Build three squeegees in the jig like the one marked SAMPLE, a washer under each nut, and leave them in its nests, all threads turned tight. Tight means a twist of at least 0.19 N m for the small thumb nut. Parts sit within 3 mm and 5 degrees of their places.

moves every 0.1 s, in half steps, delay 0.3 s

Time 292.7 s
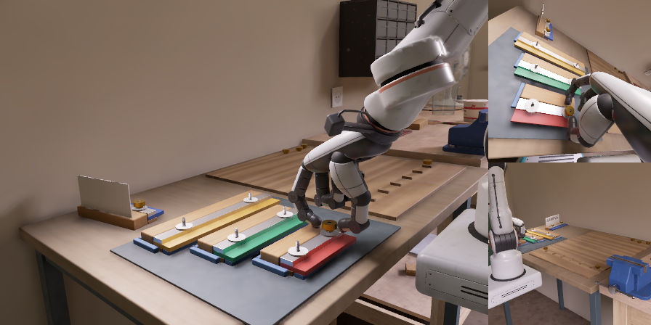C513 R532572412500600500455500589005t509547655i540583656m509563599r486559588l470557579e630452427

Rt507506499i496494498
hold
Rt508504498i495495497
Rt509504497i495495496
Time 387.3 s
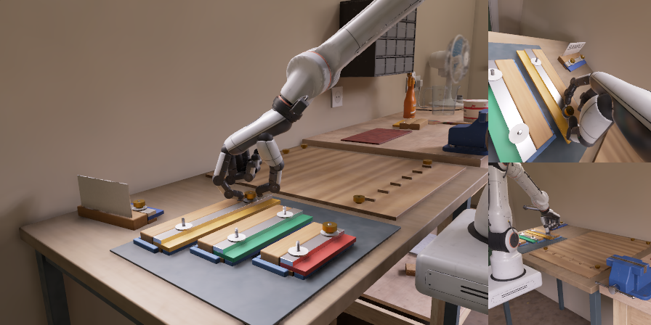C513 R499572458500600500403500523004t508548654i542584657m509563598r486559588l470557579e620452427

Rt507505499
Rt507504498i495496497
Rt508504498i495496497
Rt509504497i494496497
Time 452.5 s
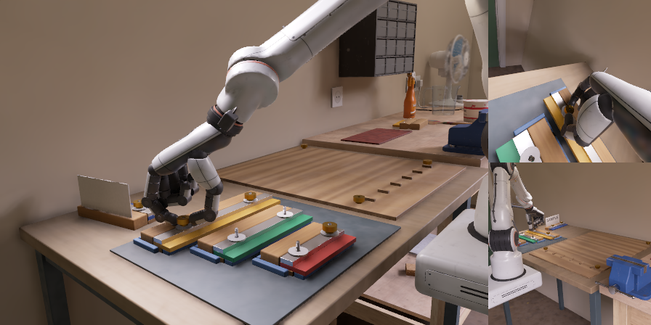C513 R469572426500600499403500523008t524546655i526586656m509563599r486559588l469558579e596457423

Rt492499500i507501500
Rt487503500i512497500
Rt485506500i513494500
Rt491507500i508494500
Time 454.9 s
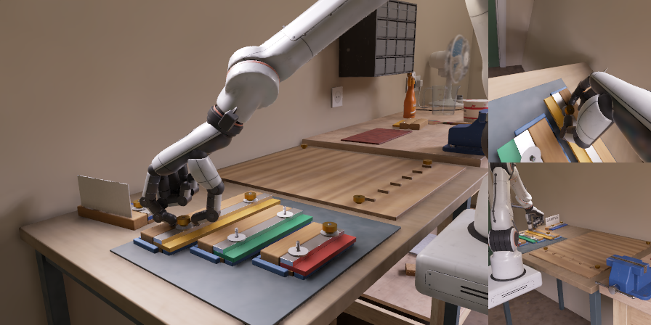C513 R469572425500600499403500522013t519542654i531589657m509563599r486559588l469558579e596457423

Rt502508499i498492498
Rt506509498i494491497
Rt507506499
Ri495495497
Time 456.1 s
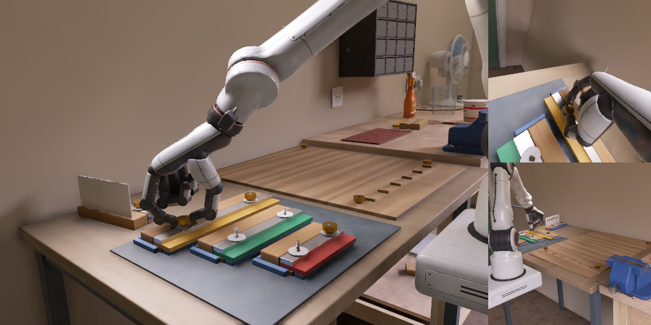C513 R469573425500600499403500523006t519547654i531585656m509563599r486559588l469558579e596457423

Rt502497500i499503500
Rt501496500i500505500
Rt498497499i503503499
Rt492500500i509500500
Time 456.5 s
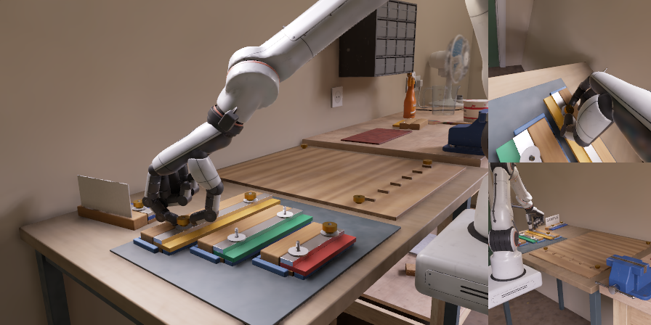C513 R469572426500600499403500523010t524544655i525587657m509563599r486559588l469558579e596457423

Rt486504500i513496500
Rt486507500i512494500
Rt492507500i506494500
Rt500507499i500493498
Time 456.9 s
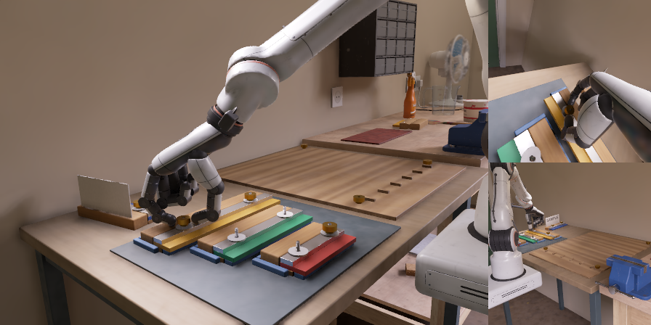C513 R469572425500600499403500522012t516543654i534588656m509563599r486559588l469558579e596457423

Rt505508499i496491498
Rt507508498i495491497
Rt506505499i495494498
Rt507504498i495495497
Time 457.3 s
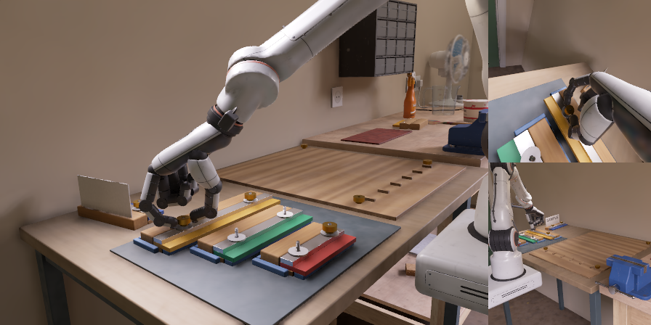C513 R469572425500600499403500523000t510551654i540581656m509563599r486559588l469558579e596457423

Rt508503498i495495497
Rt509503497i494496496
Rt510504497i494496496
Rt510505497i493495496
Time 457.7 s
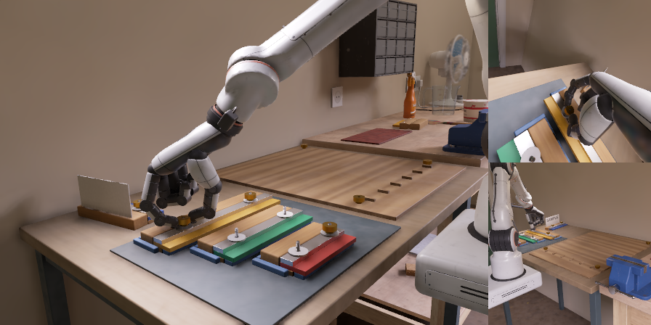C513 R469572425500600499403500523001t512550654i537581657m509563599r486559588l469558579e596457423

Rt510505498i494494497
Rt509506497i495493497
Rt507507497i498493497
Rt503498500i499502500
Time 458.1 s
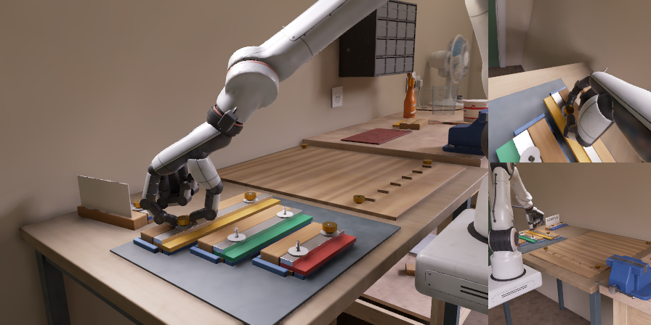C513 R469573426500600499403500523006t520547654i528585656m509563599r486559588l469558579e596457423

Rt501495500i500505500
Rt500495500i502504500
Rt494498499i506502499
Rt488502500i511498500
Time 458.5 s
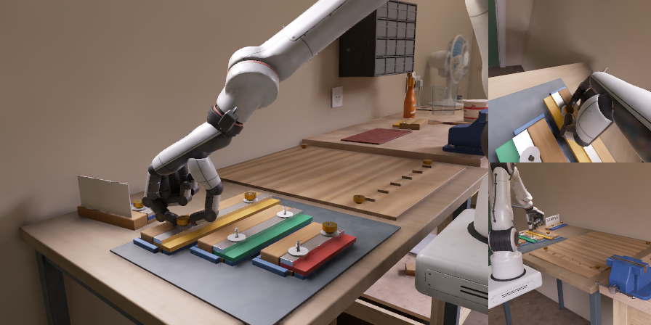C513 R469573426500600499403500523009t524545655i525587656m509564599r486559588l469558579e596457423

Rt485506500i513494500
Rt489507500i509493500
Rt497508499i503493499
Rt504508499i497492498
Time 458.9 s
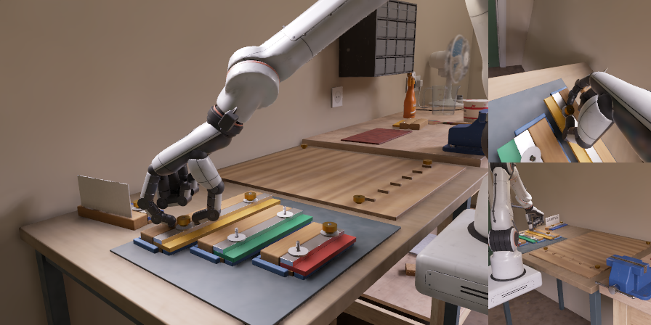C513 R469572425500600499403500522010t512544654i537587656m509563599r486559588l469558579e596457423

Rt507509498i495491497
Rt507505499i495493497
Ri495494497
Rt507503499i494495497
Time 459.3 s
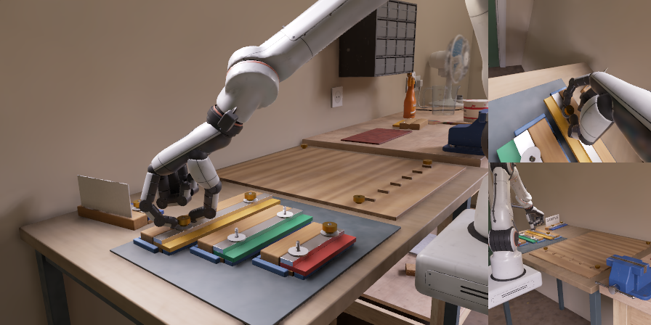C513 R469572425500600499403500523000t510552654i540580656m509563599r486559588l469558579e596457423

Rt508503498i493495497
Rt509503497i493495496
Rt510504497i494495496
Rt510505497i495494496
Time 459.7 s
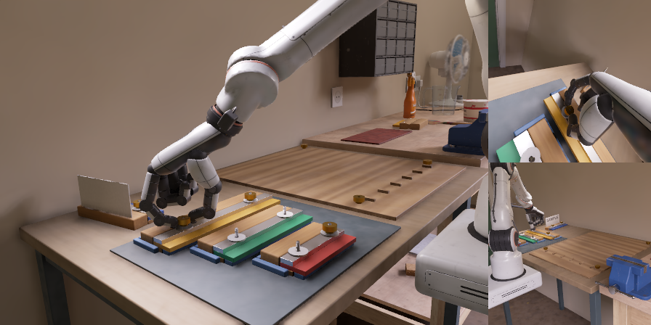C513 R469572425500600499403500523001t512550655i537582657m509563599r486559588l469558579e596457423

Rt509506497i495494496
Rt507507497i496493497
Rt503499500i497500500
Rt501496500i499503500
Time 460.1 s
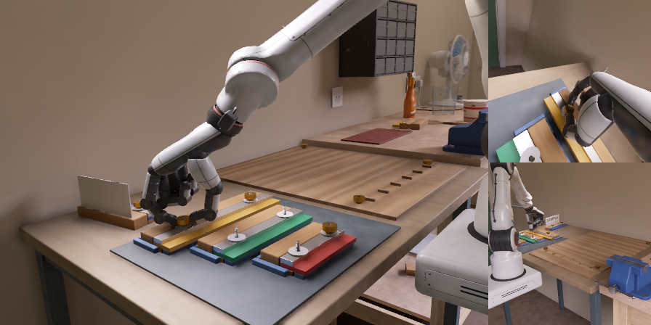C513 R469573426500600499403500523007t522546654i528585656m509563599r486559588l469558579e596457423

Rt500495499i500504499
Rt496497499i504503499
Rt490500500i510500500
Rt486505500i514496500
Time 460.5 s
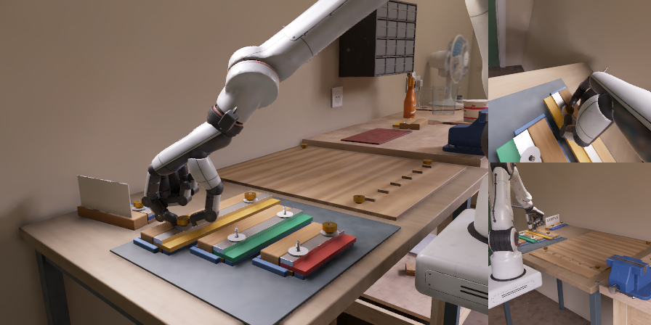C513 R469572425500600499403500523012t524543654i525588656m509563599r486559588l469558579e596457423

Rt487507500i512494500
Rt494507500i505493500
Rt501508500i499492499
Rt506509499i495491498
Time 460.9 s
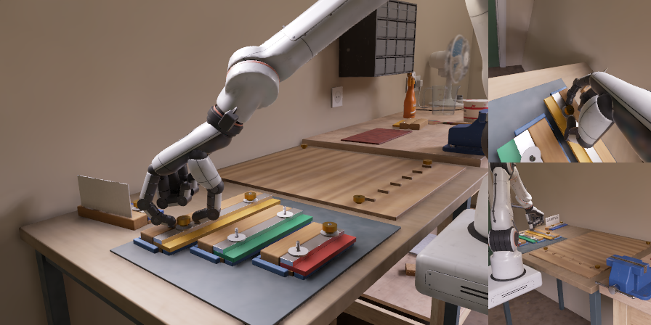C513 R469572425500600499403500522008t510546654i540586656m509563599r486559588l469558579e596457423

Rt507507498i495493497
Rt506504498
Rt506503498i495495497
Rt507503498i494496497
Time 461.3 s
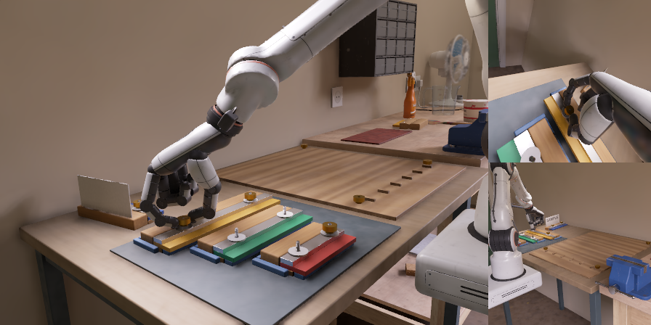C513 R469572425500600499403500523000t511553654i539580656m509563599r486559588l469558579e596457423

Rt508503498i493496497
Rt510503497i494496496
Rt510504497i494495496
Rt510505497i495494496
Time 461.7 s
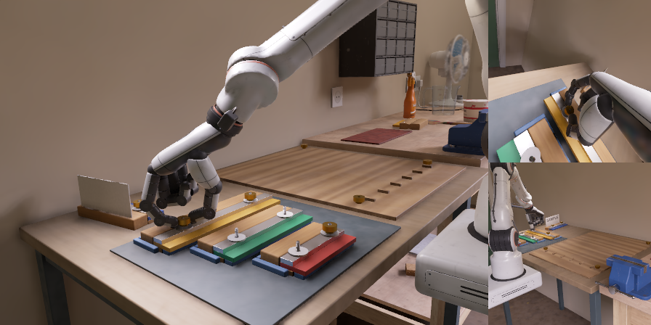C513 R469572425500600499403500523003t514549654i535583657m509563599r486559588l469558579e596457423

Ri496494497
Rt504500500i497500500
Rt502498500i498503500
Rt501496500i499505500
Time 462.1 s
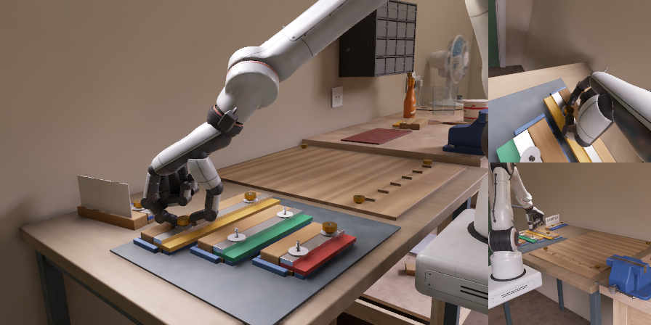C513 R469573425500600499403500523007t523546654i527585656m509563599r486559588l469558579e596457423

Rt499497499i502503499
Rt493499500i507501500
Rt487503500i512497500
R504502498t486506500i514494500
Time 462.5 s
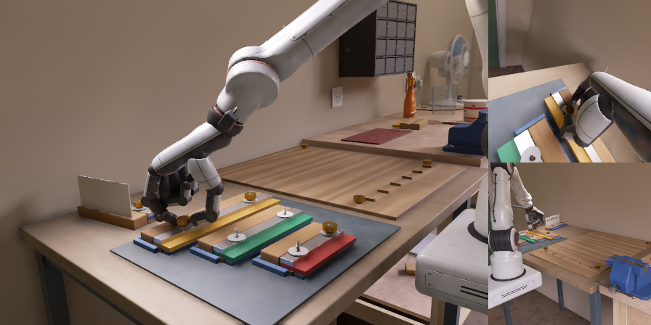C513 R469572425500600499403500522013t524542654i526589656m509563599r486559588l469558579e596457423

Rt490507500i508493500
Rt498507499i501493499
Rt504508499i496492498
Rt507509498i495492497
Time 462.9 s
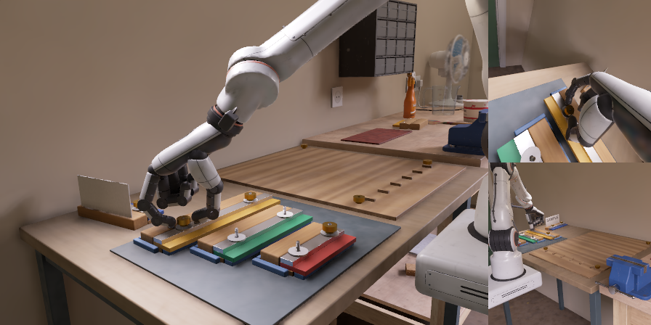C513 R469573425500600499403500522005t509547654i541584656m509563599r486559588l469558579e596457423

Rt507505499
Ri495495497
Rt507503498i495495497
Rt508503498i494496497
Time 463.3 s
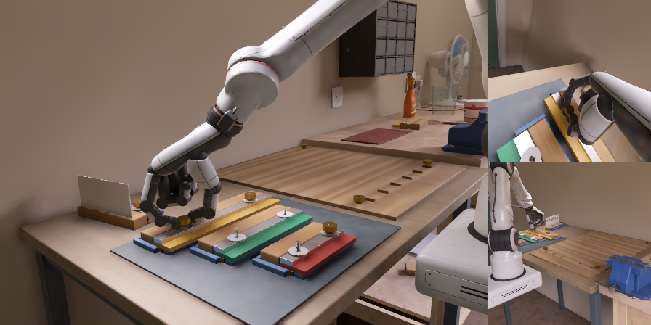C513 R469572425500600500403500523000t511552654i539580656m509563599r486559588l469558579e596457423

Rt510503497i494496496
Rt510504497i493495496
Rt510505497i494495496
Rt509506497i495494497
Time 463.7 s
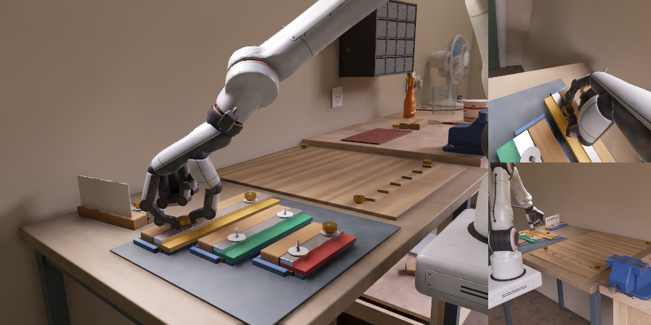C513 R469572425500600499403500523002t514549654i535583657m509563599r486559588l469558579e596457423

Rt508507497
Rt503498500i498501500
Rt502496500i500504500
Rt500495500i500505500
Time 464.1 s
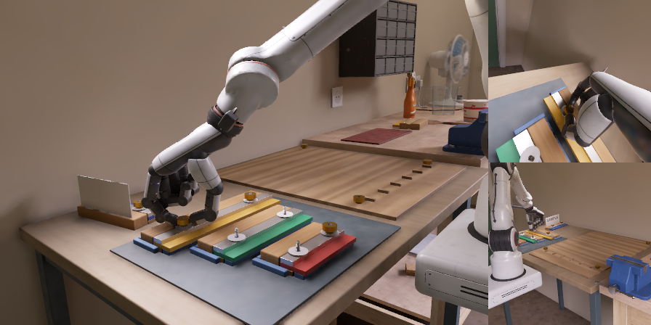C513 R469573426500600499403500523007t523546654i526585656m509563599r486559588l469558579e596457423

Rt496498500i505502500
Rt489501500i510499500
Rt486505500i514495500
Rt488507500i511494500
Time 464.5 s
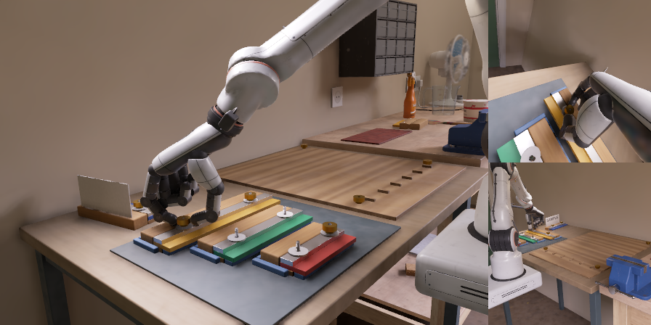C513 R469573425500600499403500522014t523542654i527590656m509563599r486559588l469558579e596457423

Rt495507499i504493499
Rt502508499i498492498
Rt506509498i494491497
Rt507506499
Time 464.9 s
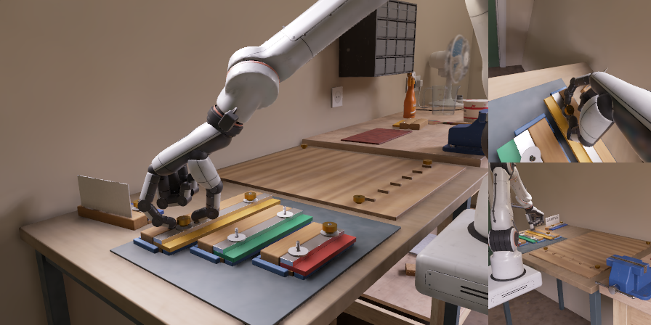C513 R469573425500600499403500522004t508548654i541583656m509563599r486559588l469558579e596457423

hold
Rt507504498i495494497
Rt508503498i494495497
Rt509503497i493495496
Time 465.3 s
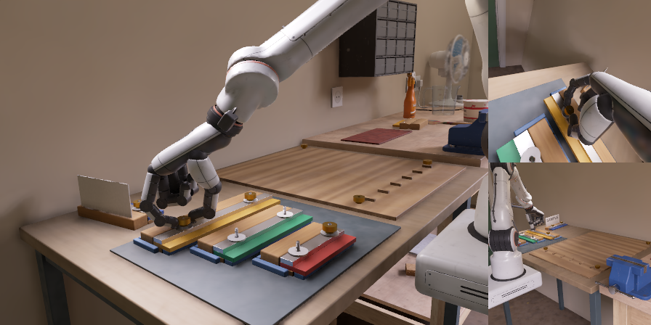C513 R469572425500600499403500523000t511552654i539581656m509563599r486559588l469558579e596457423

Rt510504497i493495496
Rt511505497i494495496
Rt510506497i495494496
Rt508506497i496493497
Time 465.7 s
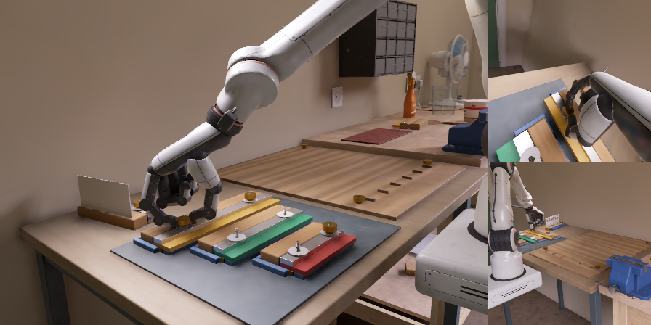C513 R469573426500600499403500523005t516548654i532584657m509563599r486559588l469558579e596457423

Rt503499500i497500500
Rt502497500i499503500
Rt501495500i500504500
Rt498497499i503503499
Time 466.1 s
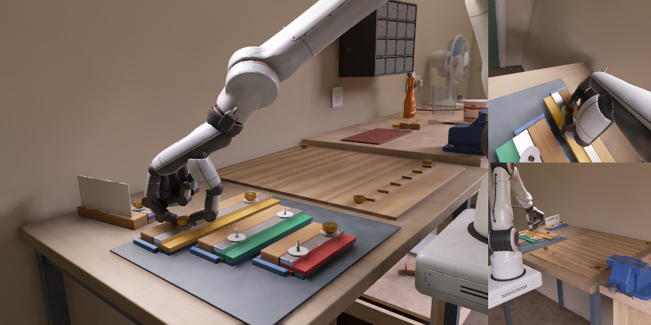C513 R469573426500600499403500523008t524546654i525586656m509563599r486559588l469558579e596457423

Rt491499500i508500500
Rt486504500i513496500
Rt486507500i513494500
Rt492507500i507493500
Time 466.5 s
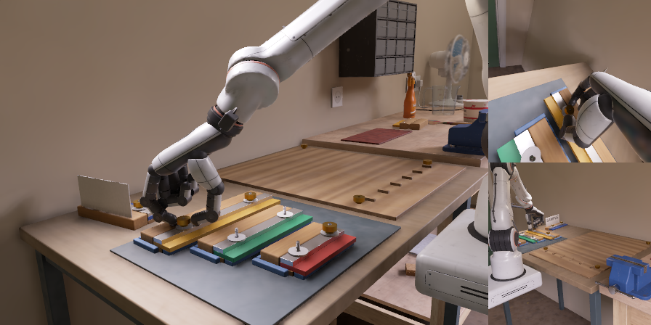C513 R469573425500600499403500522014t521542654i529589656m509563599r486559588l469558579e596457423

Rt500508499i501493498
Rt505509498i495492497
Rt506508498i494492497
Rt506504499
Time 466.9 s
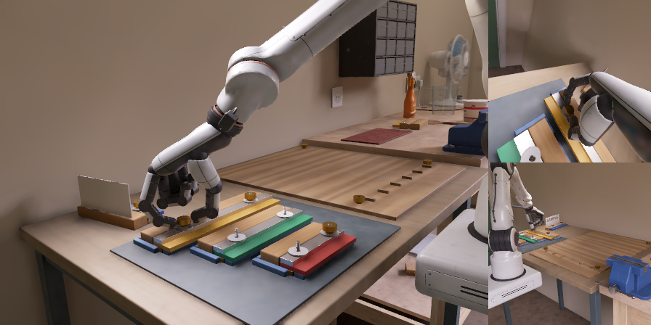C513 R469573425500600499403500522002t508550654i541582656m509563599r486559588l469558579e596457423

Rt507503499i496494497
Rt508503499i495495497
Rt508503498i493495497
Rt509503497i493495496
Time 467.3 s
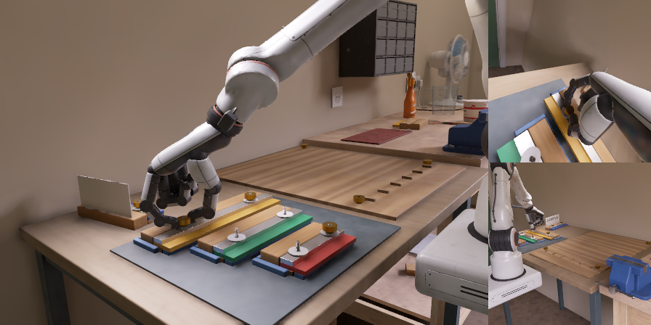C513 R469572425500600500403500522000t512552654i538581656m509563599r486559588l469558579e596457423

Rt509504497i493495496
Rt509505497i494494496
Rt508506497
Rt507507497i498493497
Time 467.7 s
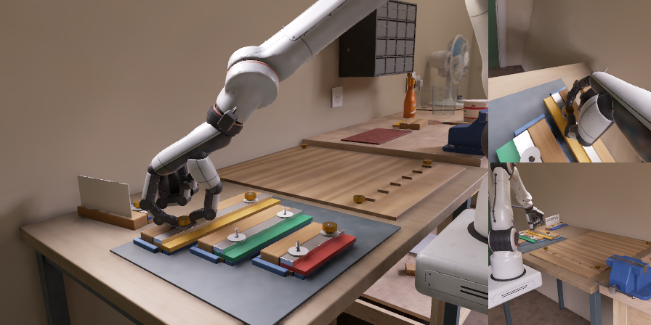C513 R469573425500600499403500523005t518547654i531584657m509563599r486559588l469558579e596457423

Rt503498500i499502500
Rt501495500i499505500
Rt499496500i501504500
Rt494498500i506502500
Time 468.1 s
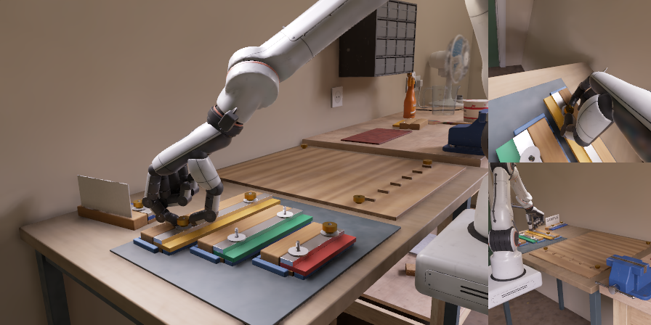C513 R469573426500600499403500523008t524545654i525585656m509564599r486559588l469558579e596457423

Rt488502500i512498500
Rt486506500i514494500
Rt489507499i509493499
Rt496507499i502493499
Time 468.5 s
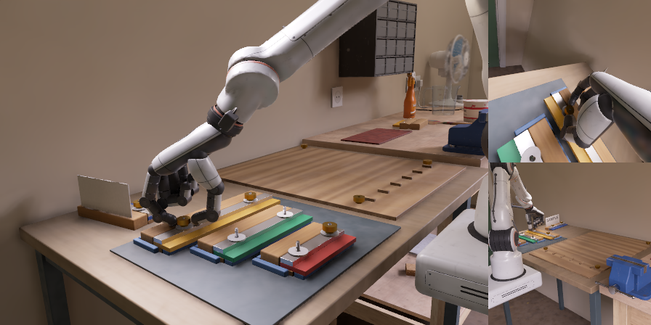C513 R469573425500600499403500522013t518542655i532589657m509563599r486559588l469558579e596457423

Rt503508499i497492498
Rt507509498i495492497
Rt507505499
Rt506504499i495495497
